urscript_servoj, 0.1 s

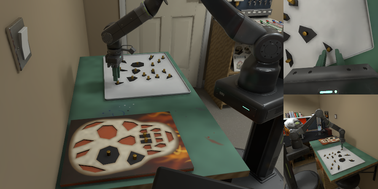R joints 38 61 63 0 56 2, 511 -437 46, 0 1 -100, 65 76 1, 27. Torso joints 465. Base. Camera 911 547 571, -41 -75 -51, -88 48 0
servoj([0.6659, 1.0721, 1.0948, 0.0059, 0.9778, 0.0332])
rq_move(193)
set_torso([0.465])
set_base([0.000, 0.000, 0.0000])

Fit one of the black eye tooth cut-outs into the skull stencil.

servoj([0.6767, 1.0745, 1.0946, 0.0025, 0.9672, 0.0089])
set_base([0.000, 0.000, -0.0001])
